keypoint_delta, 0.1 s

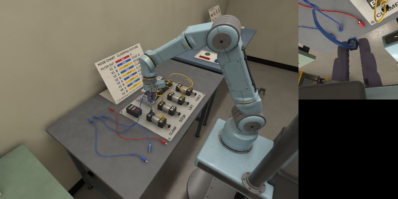R -1 539 646, 2 97 -23, 91 8 41, 14. Base. Camera 747, -1 64 76, 100 1 0

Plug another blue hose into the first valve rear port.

R505494541493507550470504533 B500500500
